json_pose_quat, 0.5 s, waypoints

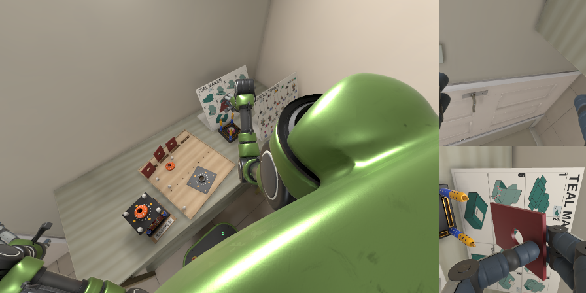R 589 -519 260, 76 -9 -65, 65 8 75, 0, tips 0 15 131, 12 27 148, -12 28 148. L 524 426 301, 80 37 -47, -43 -20 -88, 126, tips 0 75 145, 12 -74 147, -12 -74 147. Base. Head -40 57. Camera 87 -45 901, 42 -34 -84, -64 -77 0
{"right": {"position": [0.589, -0.519, 0.260], "rotation": [0.334, 0.629, 0.655, 0.253], "gripper": 0.000, "thumb": [0.000, 0.015, 0.131], "index": [0.012, 0.027, 0.148], "middle": [-0.012, 0.028, 0.148]}, "left": {"position": [0.524, 0.426, 0.301], "rotation": [0.432, -0.722, 0.464, -0.278], "gripper": 0.126, "thumb": [0.000, 0.075, 0.145], "index": [0.012, -0.074, 0.147], "middle": [-0.012, -0.074, 0.147]}, "base": [0.000, 0.000, 0.000], "head": [-0.690, 1.000]}

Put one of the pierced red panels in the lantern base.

{"right": {"position": [0.596, -0.546, 0.156], "rotation": [0.240, 0.672, 0.664, 0.223], "thumb": [0.000, 0.018, 0.128], "index": [0.012, 0.020, 0.147], "middle": [-0.012, 0.024, 0.148]}, "head": [-0.687, 0.997]}
